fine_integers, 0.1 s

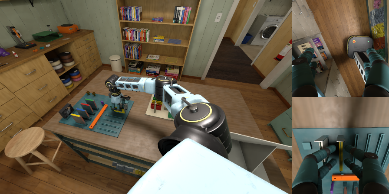R 541 -376 66, 0 0 -100, -35 94 0, 18, tips 19 -17 131, 19 17 131, -19 17 131, -19 -17 131. L 300 358 231, 0 0 -100, 0 -100 0, 112, tips 19 66 131, 19 -66 131, -19 -66 131, -19 66 131. Base. Head -55 44. Camera 100 -67 660, 41 -59 -70, -82 -57 0
54121,-37563,6562,-5577,30880,-20,1795,1873,-1722,13114,1857,1693,13113,-1857,1661,13089,-1857,-1699,13096,29999,35758,23056,-31408,4,-39,11170,1857,6610,13104,1857,-6608,13104,-1857,-6608,13104,-1857,6613,13102,0,0,0,-9582,7686

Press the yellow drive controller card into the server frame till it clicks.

54127,-37548,6460,-5570,30860,-38,1570,1873,-1475,13112,1857,1461,13119,-1857,1429,13094,-1857,-1455,13094,29983,35753,23059,-31405,4,-35,11170,1857,6610,13104,1857,-6608,13104,-1857,-6608,13104,-1857,6613,13102,17,7,0,-9579,7686
